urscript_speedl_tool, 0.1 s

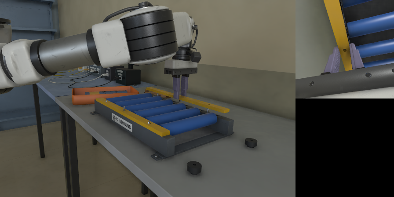R 115 164 734, 1 100 -1, -82 0 -57, 23. Base. Camera 1043, 0 24 97, 100 -2 0

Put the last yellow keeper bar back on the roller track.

speedl(in_tool([0.000, 0.000, 0.022, 0.00, 0.00, 0.00]), a=5)
rq_move(231)
set_base([0.000, 0.000, 0.00])
